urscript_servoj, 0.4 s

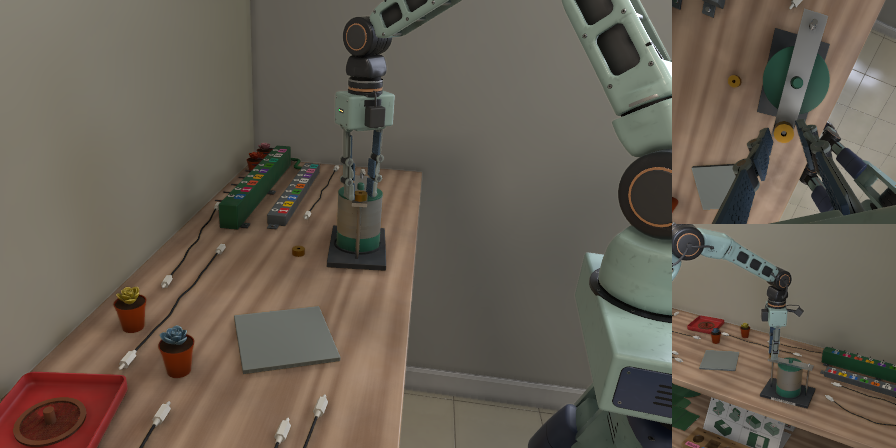R joints 40 33 15 90 -9 60 -155, 492 -265 1023, -1 0 -100, -74 -67 0, 37. Torso joints 395. Base. Camera 267 733 1391, 24 -88 -40, -96 -28 3
servoj([0.7054, 0.5711, 0.2581, 1.5629, -0.1606, 1.0386, -2.7117])
rq_move(187)
set_torso([0.395])
set_base([0.000, 0.000, 0.0000])

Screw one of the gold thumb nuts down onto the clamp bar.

servoj([0.7385, 0.5696, 0.3008, 1.5715, -0.1835, 1.0307, -2.8853])
